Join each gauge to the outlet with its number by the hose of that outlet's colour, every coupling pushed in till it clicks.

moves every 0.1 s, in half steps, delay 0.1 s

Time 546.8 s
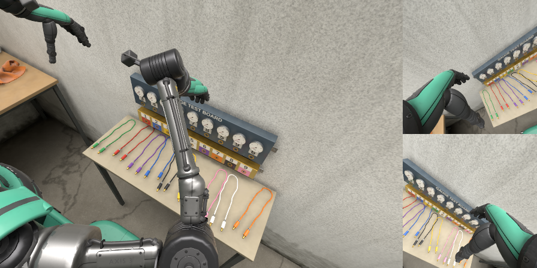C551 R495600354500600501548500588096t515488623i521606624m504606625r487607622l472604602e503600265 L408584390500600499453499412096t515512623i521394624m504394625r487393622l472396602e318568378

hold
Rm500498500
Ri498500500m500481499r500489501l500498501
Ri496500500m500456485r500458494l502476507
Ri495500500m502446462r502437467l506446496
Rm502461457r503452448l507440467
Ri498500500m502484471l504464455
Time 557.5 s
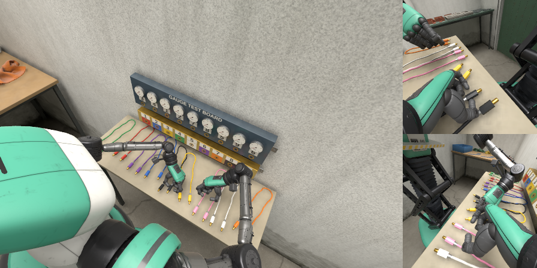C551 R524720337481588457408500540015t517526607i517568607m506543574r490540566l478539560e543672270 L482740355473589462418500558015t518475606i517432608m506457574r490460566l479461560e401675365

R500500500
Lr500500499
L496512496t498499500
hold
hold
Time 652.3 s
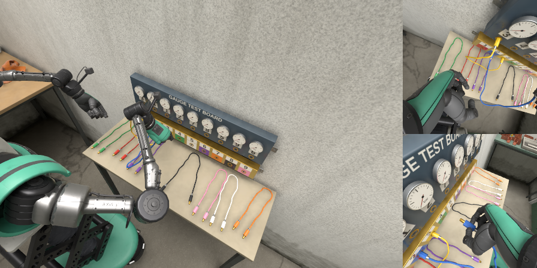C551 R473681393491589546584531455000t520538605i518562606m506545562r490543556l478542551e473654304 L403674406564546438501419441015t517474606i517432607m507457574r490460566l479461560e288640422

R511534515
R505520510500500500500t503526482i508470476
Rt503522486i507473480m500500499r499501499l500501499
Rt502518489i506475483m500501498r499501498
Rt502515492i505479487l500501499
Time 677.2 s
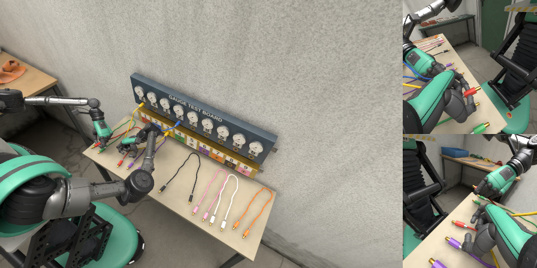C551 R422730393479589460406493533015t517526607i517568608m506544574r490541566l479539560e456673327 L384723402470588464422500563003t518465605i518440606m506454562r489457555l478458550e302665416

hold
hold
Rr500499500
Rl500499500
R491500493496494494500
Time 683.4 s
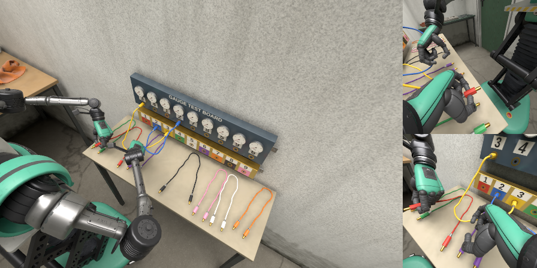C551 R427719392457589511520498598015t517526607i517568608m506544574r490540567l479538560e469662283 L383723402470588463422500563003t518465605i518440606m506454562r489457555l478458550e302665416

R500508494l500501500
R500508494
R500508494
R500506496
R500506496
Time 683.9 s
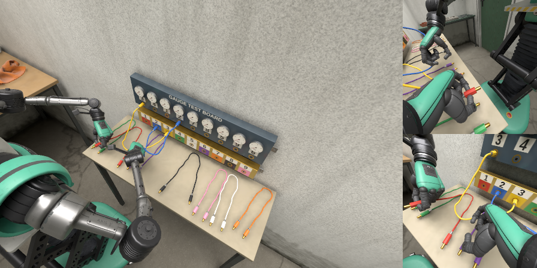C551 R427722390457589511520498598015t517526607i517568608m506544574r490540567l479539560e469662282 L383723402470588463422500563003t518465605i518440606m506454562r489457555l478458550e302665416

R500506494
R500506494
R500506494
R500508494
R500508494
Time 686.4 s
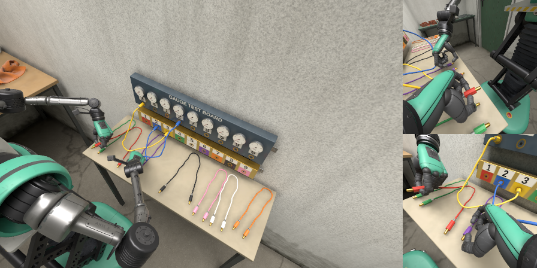C551 R427731383457589511520498598015t517526607i517568608m506544574r490540567l479539560e468662277 L383723402470588463422500563003t518465605i518440606m506454562r489457555l478458550e302665416

hold
R500502498l501499500
hold
hold
R490494497500492500500
R479490494500482500500
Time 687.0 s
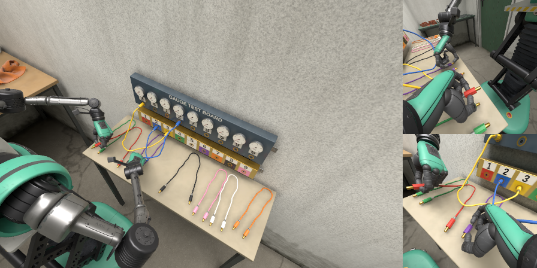C551 R427732383457589511519498598015t517526607i517568608m506544574r490540567l479538560e468662277 L383723402470588463422500563003t518465605i518440606m506454562r489457555l478458550e302665416

R469488492498470502500
R465488493498460502500l500501500
R465488495498450502500
R466490497496442502500
R468492501498436502500
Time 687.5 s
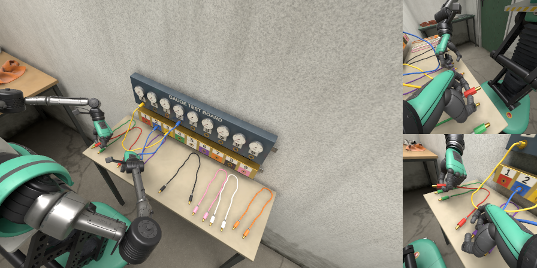C551 R418729380455589492481500598015t517526607i517568608m506544574r490540567l479539560e470662285 L383723402470588463422500563003t518465605i518440606m506454562r489457555l478458550e302665416

R470494502498432502500
R476496506500432502500
R481498510500432500500
R487502513500434500500
R489506515498438500500
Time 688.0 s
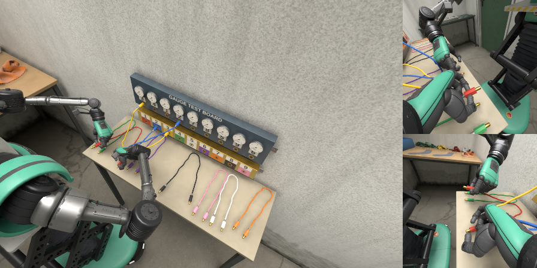C551 R413728381465588469434500575015t517526607i517568608m506544574r490540567l479539560e466669303 L384723402470588463422500563003t518465605i518440606m506454562r489457555l478458550e302665416

R497506516500446500500
R501506516500452498500
R503506514500460498500
R503504514500466500500
R505504512500474500500
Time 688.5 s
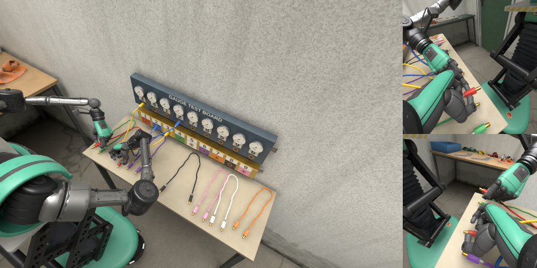C551 R413730385481588457408500540015t517526607i517568608m506544574r490540567l479539560e460672320 L383723402470588463422500563003t518465605i518440606m506454562r489457555l478458550e302665416

R503504510500480500500
R502502506500488500500
hold
hold
hold
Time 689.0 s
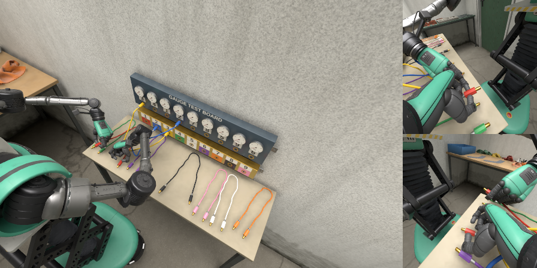C551 R414730386486588455404500528015t517526607i517568608m506544574r490540567l479539560e458672325 L383723402470588463422500563003t518465605i518440606m506454562r489457555l478458550e302665416

R494514502500492498500
R491526507500484498500
R489534509500482500500
R493536509500484500500
R494534504500488500500
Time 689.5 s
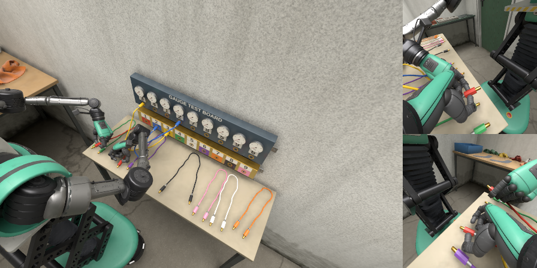C551 R412737388492588454402500517015t517526607i517568608m506544574r490540567l479539560e453674330 L383723402470588463422500563003t518465605i518440606m506454562r489457555l478458550e302665416

R498526500
R498520500
R500516500
hold
hold
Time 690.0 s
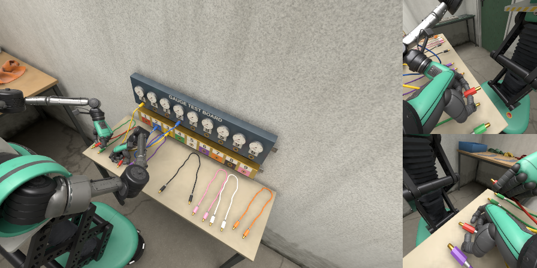C551 R412741388493588454401500515015t518526606i517568607m506544574r490540567l479539560e450675333 L383723402470588463422500563003t518465605i518440606m506454562r489457555l478458550e302665416

Rt499503500i500498500
R500502498t500508500i501492500
Rt500509498i501495498r500500499
Rt501518491i503484491m500500497r500500497l500500498
Rt503527483i505477483
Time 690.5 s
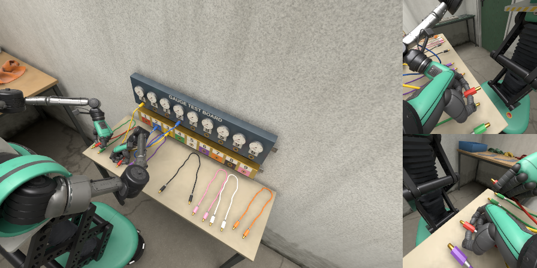C551 R412742388493588454401500515004t519534605i518561605m506544573r490540565l479539559e451675332 L383723402470588463422500563003t518465605i518440606m506454562r489457555l478458550e302665416

Rt503527482i505477483m500500497r500500497l500500497
Rt503524486i505478486m500500497r500500497
Rt502519490i504480489m500500497r500500497l501501498
Rt502517490i504480488m500500497r500500497l501501498
R500498500t502520487i505477485m500500497r500500497l500501498
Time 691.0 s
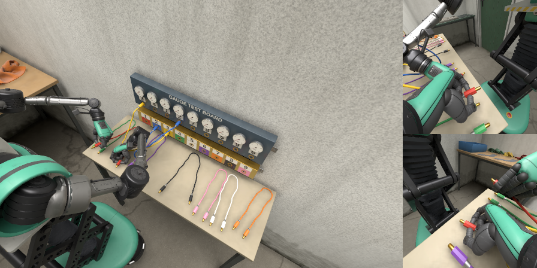C551 R412741388493588454401500515000t519538604i518561606m506544567r490540561l479540555e451675332 L383723402470588463422500563003t518465605i518440606m506454562r489457555l478458550e302665416

R500494500t503523484i506475481m500500497l500500498
R500486500t502520487i505477484m500500497r500501497l500500498
R498474498t502516491i504481488m500500497l500501498
R498462494500504500500t501512494i503484491m500500497r500501497l500501498e521484488
R495454486500510500500t501509495i502487493m500501498l500501498
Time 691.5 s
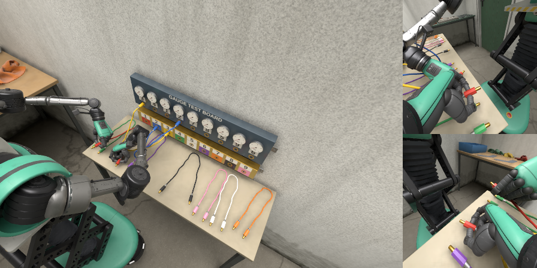C551 R412737388493588454401500516001t518537604i519561607m506544562r490541557l478541552e453674331 L383723402470588463422500563003t518465605i518440606m506454562r489457555l478458550e302665416

R490454479500516500500r499501499
R486468475500518500500
R488482477500516500500m500500501r499502500
R493492487t502513494i503485492
Rr500501500
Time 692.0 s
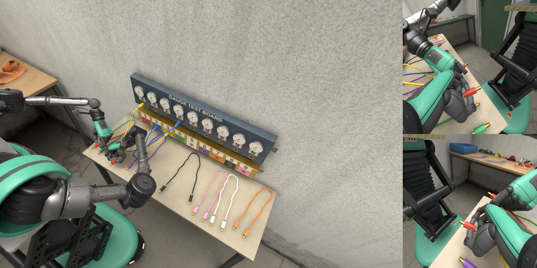C551 R409730383488589455404501528002t517536604i518561607m506545562r490543556l478542551e459672322 L383723402470588463422500563003t518465605i518440606m506454562r489457555l478458550e302665416

hold
R500500500t503514494
hold
hold
Rt503513494 Lt501490495r500500501l500501501
Rt503512495i500487493 Lt501491496i502510494
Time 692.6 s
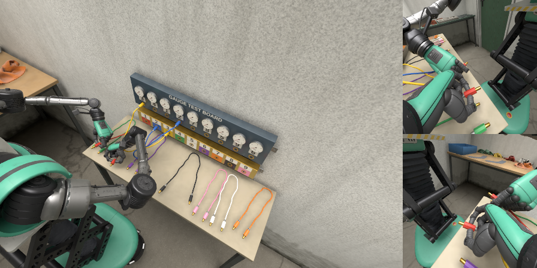C551 R409730383487588455404500528002t517536605i521560607m506545562r490543556l478542550e459672322 L383723402470588463422500563003t518465605i518440606m506454562r489457555l478458550e302665416

R500496500500502500500t503511495 L500500500500498500500
R502480500500508498500i501488494 L502496500502490504500t501492496
R504462500498514494500t503511495 L504492502507480507500i502509495
R508444499497524490500i502489494 L506484503511470511500
R514434499493536489500 L510478505511460515500
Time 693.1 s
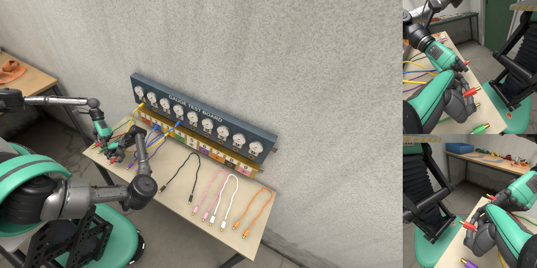C551 R409725383487588455406503534002t518536605i518560607m506545562r490543556l478542550e462670319 L384722402471588463417495555003t518465605i519440606m506454562r490457556l478458551e300664417

R520430500491548485500 L515472507512450521500t501492497i501508496
R526430502487558483500 L519468506510442525500
R530434502482562481500e535456461 L523466508508438527500t501491496i501509495
R532438501481566484500t502510495e531454463 L525464508506436530500t502488494i503511493e503470516
R534444501479566486500 L525468508502436530500i502511494e511470515
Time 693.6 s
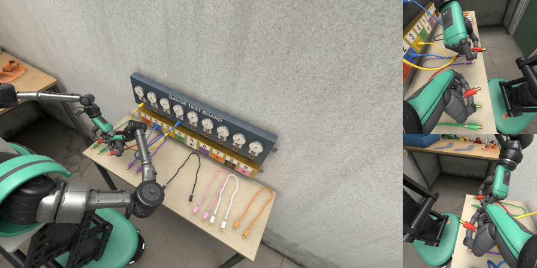C551 R415707383477586454433521571002t519535605i518560607m506545562r490543556l478542550e471660309 L388715404471586457404473511003t518466605i518440606m506454562r490457556l478458551e297658419

R534448501477566488500 L525468508498436530500t502492497i501508496
R534454501473566492500 L525472506492436531500
R534456501473568494500 L525474508490436529500
R534456501474568498500 L525480508486436529500t502492496
R534458501474566500500 L525480508484436527500
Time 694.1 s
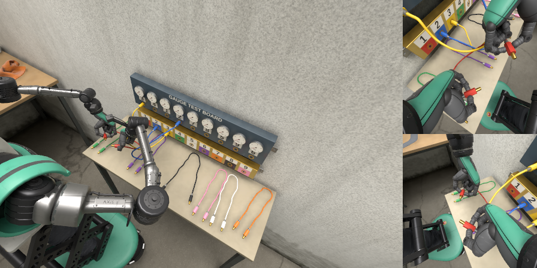C551 R424693383453577457491544589002t518535605i518560607m506545562r490543556l478542550e475652301 L396707405479575437427445459003t518466605i519440606m506454562r490457556l478458551e302653421

R534460501472566504500 L525486506480434524500t502489496i502510496e520490504
R534460501472566506500 L525488506478434522500
R532462499475568510500 L525494508476436520500
R530464500477568512500 L525498506473436516500
R530466502479566516500 L525504506473436512500
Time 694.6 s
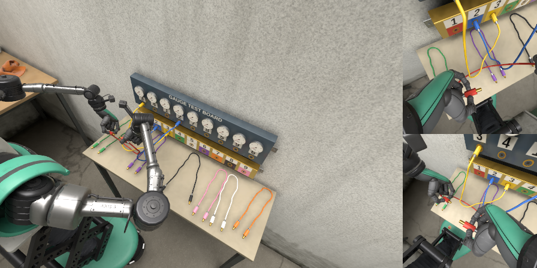C551 R431683384427565477535564569002t518535605i518560607m506545562r490543556l478542550e476646294 L403704406508558419470424442003t517465606i521440607m506454562r490457556l478458551e306653422

R530468502481562518500 L525506506471436510500
R528472500485558517500 L525510508470436506500
R522476500489552517500 L525514510470436502500e483516493
R518480501491544515500 L525516510470436498500e479518492
R514484501493536513500 L525520512469436494500e477524488
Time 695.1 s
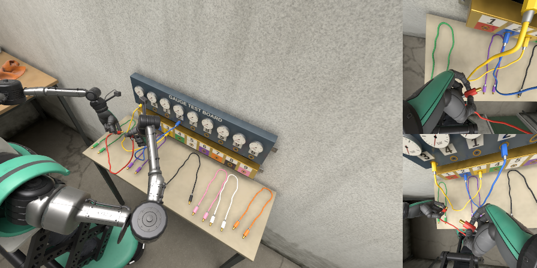C551 R437676385415552508550576541002t519535605i518560607m506545562r490543556l478542550e476642286 L411706408547540421502410455003t518465606i521440607m506454562r490457556l478458551e304657420

R510490499495528510500 L527522516471436490500e477528486
R506494500499520508500 L530526518473436488500t503488494i500512493
R502496500498510504500 L532528521475438486500t503485492i500514491
L532530525477442484500t502482489i502517490
R500500500500500500500 L533530531481448484500t502480488i500518489
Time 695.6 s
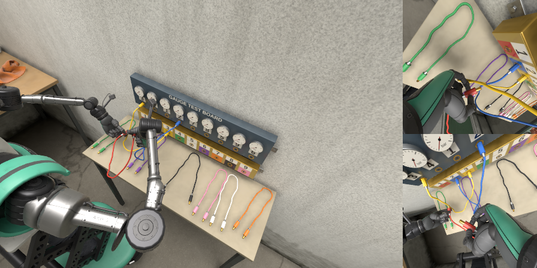C551 R439674385414546522551581529002t519535605i518560607m506545562r490543556l478542550e476640283 L420711414586517452511402484002t518464606i524441607m506454562r490457556l478458551e299665416

R500500500 L533528533485456485500t503479487i499520487
L531522536489464487500t505477485i504523484
L527520538493472491500e519514492
L523516536495482492500t504479487i504521486e522508496
L518510529498488496500t504483490i504518489m500500499r500499499l500499499
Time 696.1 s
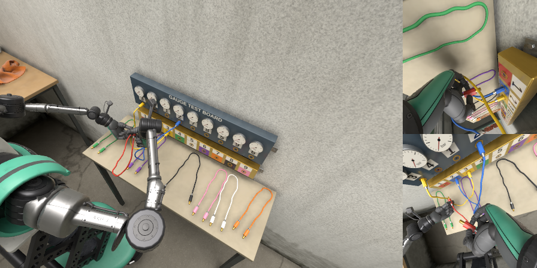C551 R439673385414546523551581529002t519535605i518560607m506545562r490543556l478542550e476640282 L430717425598502483502400498001t517464605i518440607m506454562r490457556l478458551e303671413

L509506517t503487493i503514492r500499498
L503502508500498500500t502490495i502511494
Lr500501500
Lm500500501
hold
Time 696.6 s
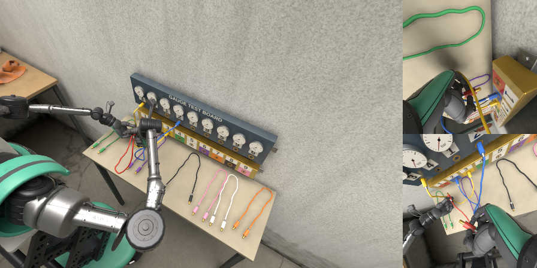C551 R439674385414546523551581529002t519535605i518560607m506545562r490543556l478542550e476640282 L431718427599502486502400499003t517465605i518440607m506454561r490457555l477457550e305671413

hold
hold
L502498498
hold
hold
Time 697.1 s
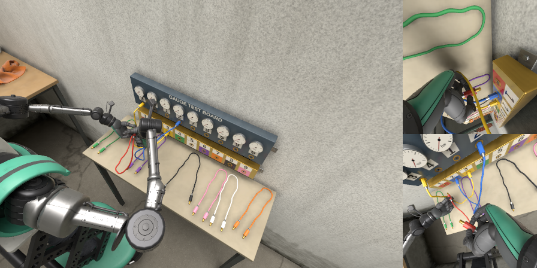C551 R439674386414546523551581529002t519535605i518560607m506545562r490543556l478542550e476640282 L431718427599502485502400499003t517465605i518440607m506454562r490457555l477457550e305671413

L500500500
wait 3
L509500515492508505500
L516498529487516507500
L519494531t502487494i502512493r500500501l501501501
L514496523496506502500t503485493i503515492
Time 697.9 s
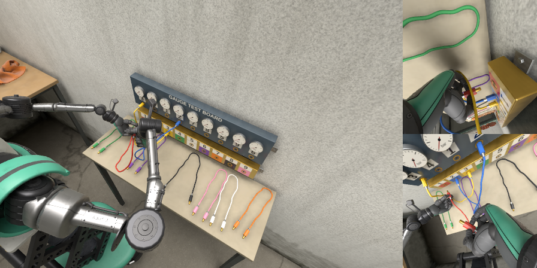C551 R439674386414546523551581529002t519535605i518560607m506545562r490543556l478542550e476640282 L434718431598504478505400504002t517465605i518440607m506454562r490457555l477458550e311671413

L509498513t503483491i504517490
L502498506500500500500t503487494i503513493r500499499
Lt502489495i502511494
hold
hold
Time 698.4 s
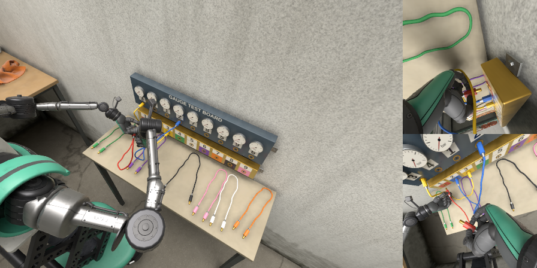C551 R439674385414546523551581529002t519535605i518560607m506545562r490543556l478542550e476640282 L435717433597504478505400505002t517465605i518440608m506454562r490456555l478459551e313671413

hold
Rt502509497
hold
hold
hold
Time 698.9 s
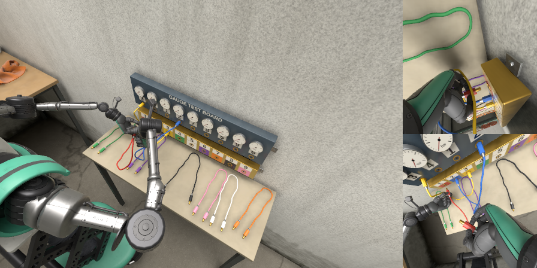C551 R439674385414546523551581529003t519535606i518560607m506545562r490543556l478542550e476640282 L435717433597504478505400505003t517465605i518440608m506454562r490456555l478459551e313671413

hold
Rt501510495
hold
hold
hold
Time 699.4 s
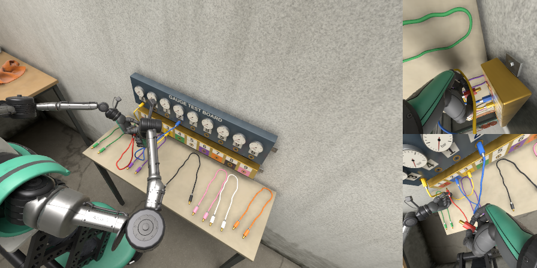C551 R439674386414546523551581529003t518535605i518560607m506545562r490543556l478542550e476640282 L435717433597504478505400505003t517465605i518440608m506454562r490456555l478459551e313671413

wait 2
L505500508504500498500
L507502515508500495500
L507502517
L507502515
L507500511
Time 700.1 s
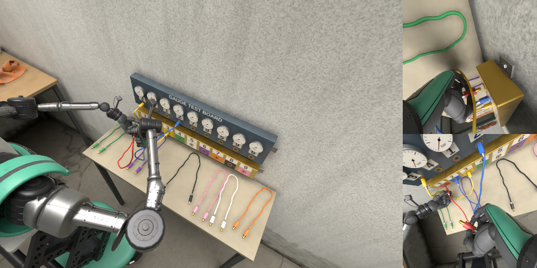C551 R439674385414546523551581529003t518535605i518560607m506545562r490543556l478542550e476640282 L437718436597502478503400501003t517465605i518440608m506454562r490456555l478459551e315671412

L505500508
L502498506
L503498508
L503500508
L502500506
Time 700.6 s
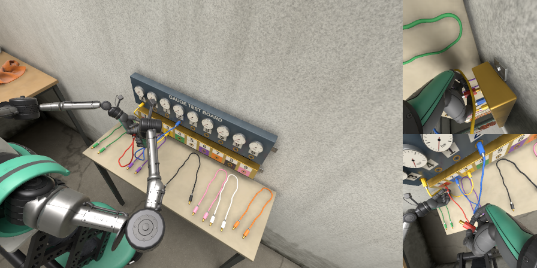C551 R439674385414546523551581529003t518535605i518560607m506545562r490543556l478542550e476640282 L437718438597502478503400501003t516465605i518440608m506454562r490456555l478459551e317671412

Lt503487494i503512493r500500501
Lt503485492i503515491
Lt504483491i503517490
Lt504481489i502519488
Lt504479487i503521486
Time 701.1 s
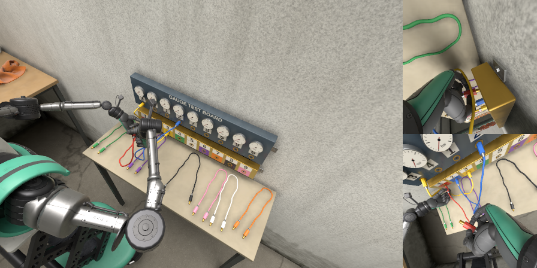C551 R439674385414546523551581529003t518535605i518560607m506545562r490543556l478542550e476640282 L438718438598502478503400501002t516464605i518440607m506454562r490456556l478458551e317671412

Lt505476485i505523484
hold
Lt505477485
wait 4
Rt503510496
hold
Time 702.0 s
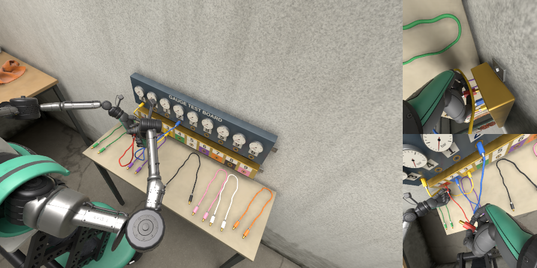C551 R439674385414546523551581529003t518535605i518560607m506545562r490543556l478542550e476640282 L438718438598502478503400501001t516464605i519440607m506454562r490456556l478458551e317671412

L502500504t506471478i506528477
L505500508t507470477i507529476
L505498512t507470476i507529475
L505496514i507530475
L507494517
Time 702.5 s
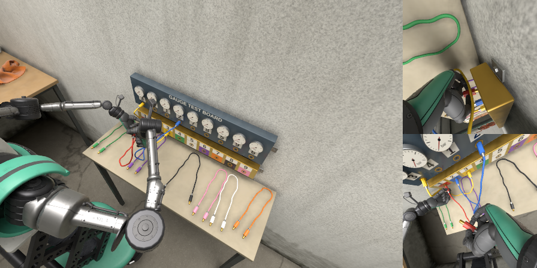C551 R439673385414546523551581529003t519535606i518560607m506545562r490543556l478542550e476640282 L438718438597503478503400501000t514462604i518439607m506454562r490456556l478458551e318671412

L508494521
L508492523
L510490527
L510490525t511474479
L508490527502498500500
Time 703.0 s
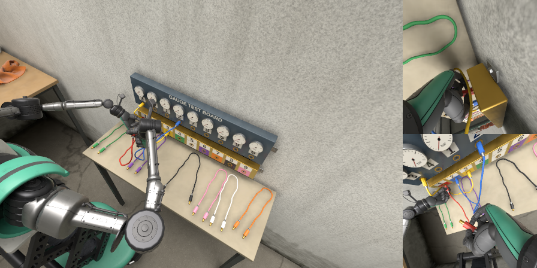C551 R438673385414546523551581529003t519535606i518560607m506545562r490543556l478542550e476640282 L439717440597503477503400502000t512460603i518438607m506454562r490456556l478458551e321671412

L511490531
hold
hold
hold
hold
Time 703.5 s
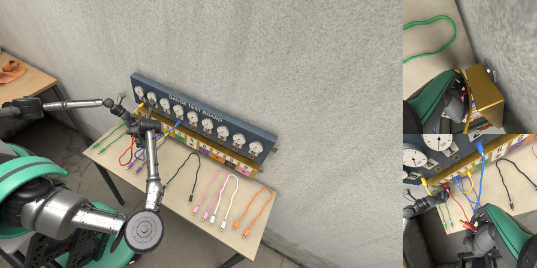C551 R438673385414546523551581529003t519535606i518560607m506545562r490543556l478542550e476640282 L440717441597503478504400502000t511459602i518437607m506454562r490456556l478458551e321670412

hold
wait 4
L503498518504496498500t511474481i508532476
L499502510506492498500t510480487i506528482m500500502r500501501l500500501
L496506502506490498500t507496498i502513494m500502506r500503505l501503503
L494508497504490498500t506511503i500498499m500501507r500503508l501502505
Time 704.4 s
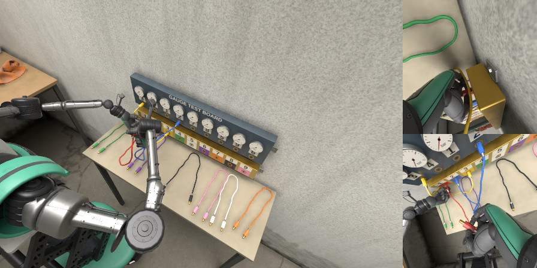C551 R439673385414546523551581529003t519535606i518560607m506545562r490543556l478542550e476640282 L439717440599503484503400500001t513463604i518439608m506456566r490459559l478460553e318671412

L496506494502494498500t504513504i499493500m500503506r500501504l501501507
L496504494t504512504i499491500m500500504r500500502
L497500490t502508502i499495501m500500505r500500502l500500503
L495498488t502505500i500499500
L493498485i500501500r500500502e486494505
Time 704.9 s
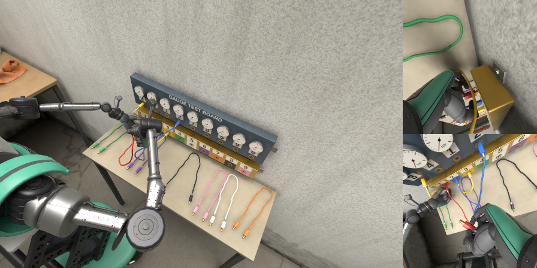C551 R439674386414546522551581529003t519535606i518560607m506545562r490543556l478542550e476640282 L438718439599502485502400500019t518478607i517431608m506456574r490460564l478461559e315672412

L491498483t501500499r500500502
L490498481
L490500481t500498499
L493500487t499498500
Lt499497500
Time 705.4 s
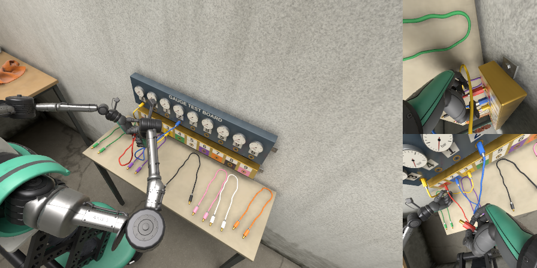C551 R439674386414546522551581529003t519535606i518560607m506545562r490543556l478542550e476640282 L436718434599502485502400500017t518476606i517432607m506456574r490460566l478461559e311671413

Lt499498500
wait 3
Lt500496500i501505500
hold
Lt500496500i500505500
Li500505500
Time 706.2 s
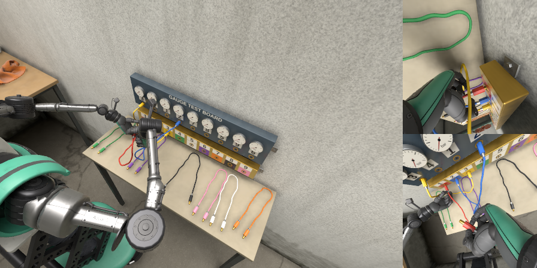C551 R439674386414546523551581529003t519535606i518560607m506545562r490543556l478542550e476640282 L436718434599502485502400500010t517471606i518436607m506456574r490460566l478461559e311671413

Lt500498500i500505500
Lt500498500i500505500
Rt501511495 Lt500497500i500505500
Lt500496500i500505500
Lt500496500i500505500
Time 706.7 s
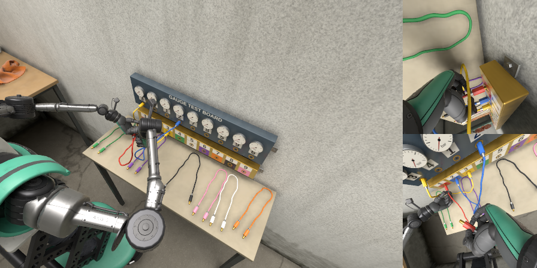C551 R439674386414546523551581529003t519535606i518560607m506545562r490543556l478542550e476640282 L436718434599502485502400500002t517467606i518443608m507456574r490460566l478461559e311671413

Lt500496500i500501500
Lt501494497i501507496r500500499
Lt503481487i505519486m500500497r500500497l501500498
Lt505471477i507527475
Lt505469474i508529472m500500497r500500497l501500497
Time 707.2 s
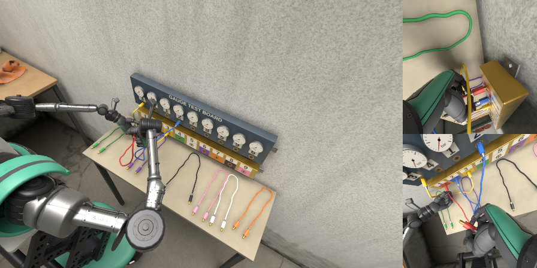C551 R439674386414546523551581529003t518535606i518560607m506545562r490543556l478542550e476640282 L436718434599502485502400500000t518463605i519446607m507456572r490460564l479461558e311671413

Lt505470476i508528474m500500497r500500497
Lm500500497r500500497l500500498
Li508530474m500500497r500500497l500500498
Lm500500497r500500497l500499498
hold
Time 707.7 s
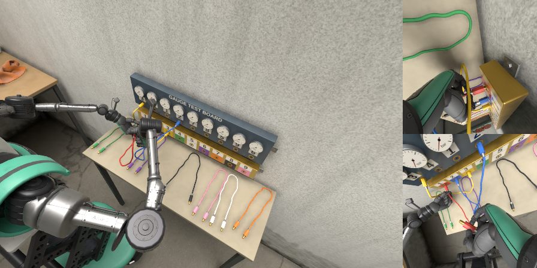C551 R439674386414546523551581529003t518535606i518560607m506545562r490543556l478542550e476640282 L436718434599502485502400500000t518461605i519445607m507456568r490460560l479461555e311671413

Li508530473m500500497r500499498l500499498
L500498502
L502498506
L505498510m500499498r499499498l500499499
L505498514
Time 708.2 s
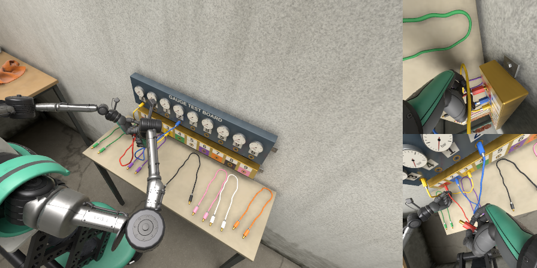C551 R439673385414546523551581529003t518535606i518560607m506545562r490543556l478542550e476640282 L436718435599503485503400500000t517461604i519444607m507456563r490458557l478459552e312671413

L505496516
L508496519i508531474r500498499
L510496521
L510494525
L508494527
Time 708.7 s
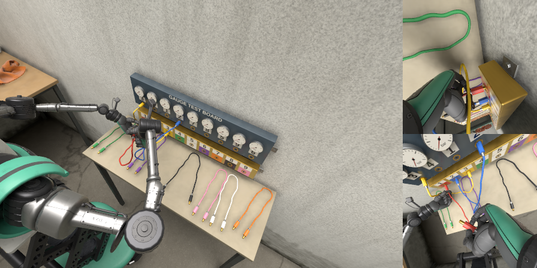C551 R438673385414546523551581529003t518535606i518560607m506545562r490543556l478542550e476640282 L436718435599503485503400500000t517460604i519443607m507455563r490457556l478458551e313671413

hold
hold
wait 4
L510494527
L510494529
L511494531
